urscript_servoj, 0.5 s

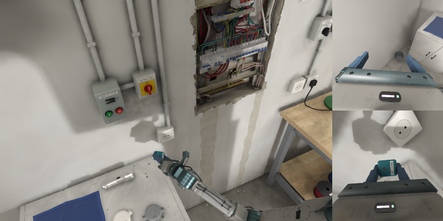R joints 33 4 94 -31 -56 73, 789 -365 146, 85 -47 -22, -49 -55 -68, 49. L joints 21 115 81 -68 65 -19, 504 707 521, 76 12 -64, -6 -97 -25, 110. Torso joints 731. Camera 414 234 1103, 33 -65 -68, -92 -38 -9
servoj([0.5691, 0.0691, 1.6344, -0.5408, -0.9843, 1.2686]) # right
rq_move(141) # right
servoj([0.3725, 2.0054, 1.4142, -1.1945, 1.1285, -0.3368]) # left
rq_move(0) # left
set_torso([0.731])

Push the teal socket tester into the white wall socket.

servoj([0.5528, 0.0404, 1.6029, -0.9360, -0.9943, 1.8259]) # right
rq_move(164) # right
